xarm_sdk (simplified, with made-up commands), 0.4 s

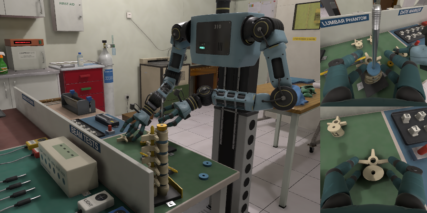R 448 -208 30, 71 -13 -70, -19 -98 -1, 63, tips 19 -40 131, 19 39 131, -19 39 131, -19 -39 131. L 401 -17 138, 82 -38 -44, -41 -91 1, 44, tips 19 30 131, 19 -30 131, -19 -23 129, -19 24 129. Base. Camera 1064 781 484, -61 -74 -26, -77 64 0
right.set_servo_cartesian([448.1, -207.9, 30.4, -179.6, -45.9, -11.2])
right.set_gripper_position(480)
right.move_thumb(18.6, -39.8, 131.0)
right.move_index(18.6, 39.4, 131.1)
right.move_middle(-18.6, 39.3, 130.8)
right.move_ring(-18.6, -39.2, 131.0)
left.set_servo_cartesian([401.2, -16.9, 138.4, 179.3, -64.1, -23.8])
left.set_gripper_position(338)
left.move_thumb(18.6, 30.3, 131.0)
left.move_index(18.6, -30.4, 130.9)
left.move_middle(-18.6, -23.2, 129.2)
left.move_ring(-18.6, 23.7, 129.2)
base.move(0.0, 0.0, 0.0)

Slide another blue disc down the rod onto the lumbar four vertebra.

right.set_servo_cartesian([448.1, -207.9, 30.4, -179.7, -45.9, -11.2])
right.set_gripper_position(482)
right.move_thumb(18.6, -40.4, 131.0)
right.move_index(18.6, 39.5, 130.9)
right.move_middle(-18.6, 38.9, 130.7)
right.move_ring(-18.6, -39.6, 131.1)
left.set_servo_cartesian([401.0, -16.8, 138.3, 179.3, -64.1, -23.9])
left.set_gripper_position(339)
left.move_index(18.6, -30.5, 130.8)
left.move_middle(-18.6, -28.0, 130.3)
left.move_ring(-18.6, 27.9, 131.0)
